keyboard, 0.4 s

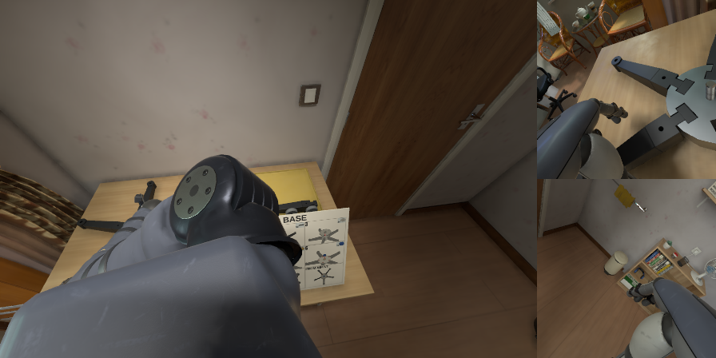R 490 237 -245, 0 100 0, 95 0 32, 96, tips 15 -12 123, 21 106 124, 4 106 125, -13 107 122, -28 104 102. L -448 730 303, -2 99 10, 73 -6 69, 96, tips 15 10 124, 24 -104 125, 7 -104 125, -10 -41 66, -21 -39 60. Base. Head 72 48. Camera 786, 0 74 67, 100 0 0

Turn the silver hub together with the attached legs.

L> a58 r49 w45 k3 e10 x1
